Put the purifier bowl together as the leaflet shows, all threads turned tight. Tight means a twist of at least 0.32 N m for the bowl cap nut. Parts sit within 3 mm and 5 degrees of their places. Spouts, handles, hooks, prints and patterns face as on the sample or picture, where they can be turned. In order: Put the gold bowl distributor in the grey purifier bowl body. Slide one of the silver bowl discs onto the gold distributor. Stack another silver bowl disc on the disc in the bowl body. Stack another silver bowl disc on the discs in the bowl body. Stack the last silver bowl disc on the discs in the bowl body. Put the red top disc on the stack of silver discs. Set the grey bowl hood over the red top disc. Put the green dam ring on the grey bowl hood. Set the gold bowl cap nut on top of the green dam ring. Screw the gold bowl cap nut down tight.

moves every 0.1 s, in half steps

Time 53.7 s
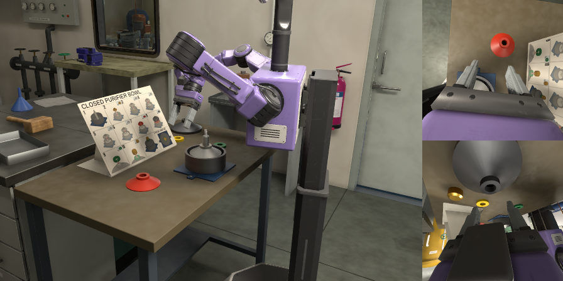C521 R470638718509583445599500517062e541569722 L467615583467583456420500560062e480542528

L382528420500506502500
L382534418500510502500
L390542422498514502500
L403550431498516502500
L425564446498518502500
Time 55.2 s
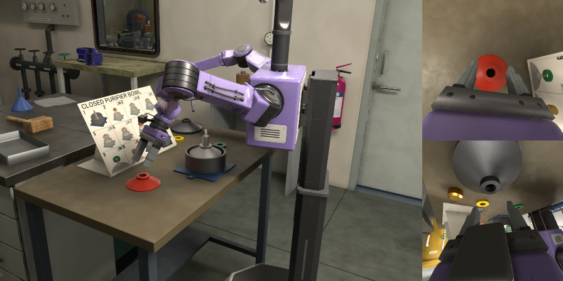C521 R470638718509583445599500517062e541569722 L438643562457583464436500577062e477558510

L500504500
L500518502
L500534502
L500550502
L500558502
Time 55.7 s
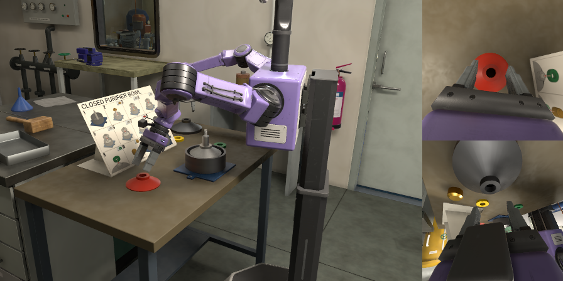C521 R470638718509583445599500517062e541569722 L438648563457583464436500577062e476560511

L500554502
L500546500
L502530500
hold
hold
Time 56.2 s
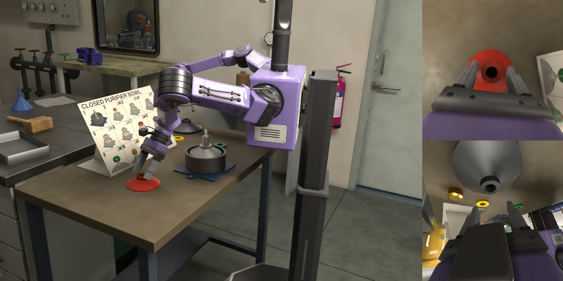C521 R470638718509583445599500517062e541569722 L438654563457583464436500577062e474564513

L500504500
hold
hold
L500502500502500500463
hold
hold
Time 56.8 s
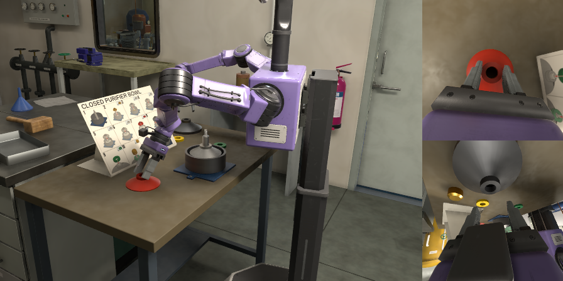C521 R470638718509583445599500517062e541569722 L438655563457583464436500577045e474564513

hold
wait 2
L500480500
L500456500500498500500
L500420500
L502396500498496502500
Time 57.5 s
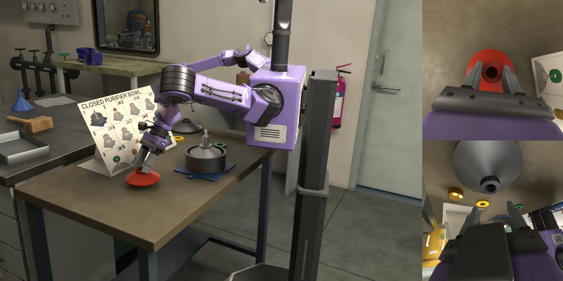C521 R470638718509583445599500517062e541569722 L437647563458583464435500576045e475561511

L506382502
L512382505500496500500
L521394511
L533410522
L550430533
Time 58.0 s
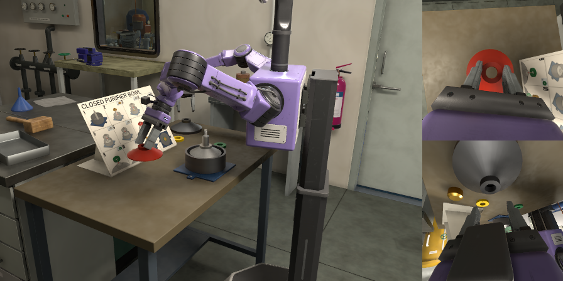C521 R470638718509583445599500517062e541569722 L441625565458583464434499575045e482551508

L566444543
L583452554498502500500
L597454561
L607450563500502500500
L611446564500504500500
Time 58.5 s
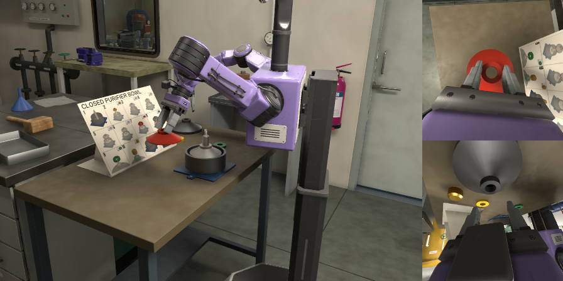C521 R470638718509583445598500517062e541569722 L458615576457583464435499576045e483544515

L611442564
L613444562
L613454566500502498500
L613466568
L611486568500502498500
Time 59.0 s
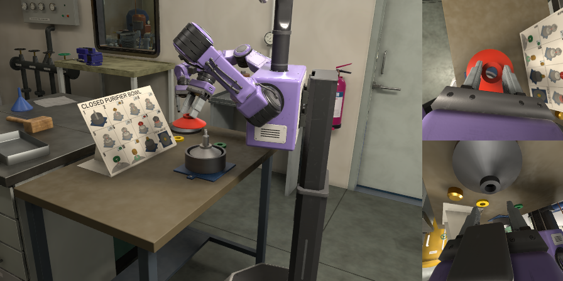C521 R470638718509583445598500517062e541569722 L480605589456583464436500577045e485536529

L603504565e503484596
L580524552
L554538535
L529544519
L514542509
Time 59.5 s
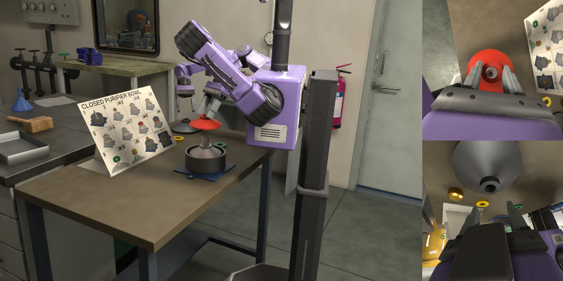C521 R470638719509583445599500517062e541569722 L493609597456583465437500577045e485535544

L504530502
L502518500
hold
hold
hold
R500516504 L500516502
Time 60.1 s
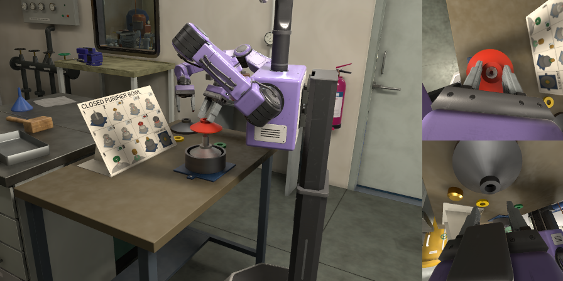C521 R470638718509583445599500517062e541569722 L494612597457583465437500577045e483537546

R502532508 L500530504
R502550508 L500548504
R502560508 L498558504
R502556504 L500556502
R500546502 L500550502
